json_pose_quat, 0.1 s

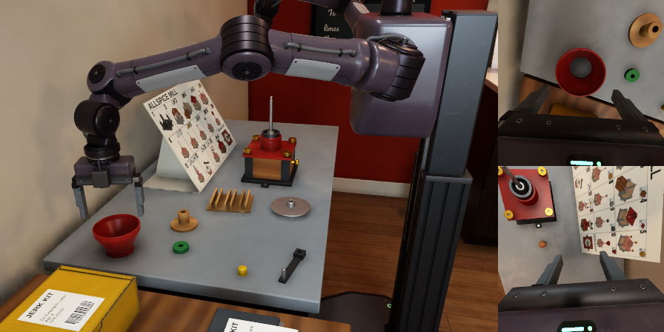R 474 -296 304, 25 20 -95, 97 -5 24, 64. L 636 389 115, 0 0 -100, -97 -26 0, 110. Base. Camera 183 1080 553, 19 -90 -40, -98 -21 -1
{"right": {"position": [0.474, -0.296, 0.304], "rotation": [0.015, 0.707, 0.689, 0.159], "gripper": 0.064}, "left": {"position": [0.636, 0.389, 0.115], "rotation": [0.001, -0.794, 0.608, -0.002], "gripper": 0.110}, "base": [0.000, 0.000, 0.000]}

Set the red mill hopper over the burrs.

{"right": {"position": [0.476, -0.297, 0.303], "rotation": [0.015, 0.707, 0.689, 0.158]}, "left": {"position": [0.636, 0.387, 0.114], "rotation": [0.001, -0.794, 0.608, 0.001]}, "base": [-0.002, -0.001, -0.001]}
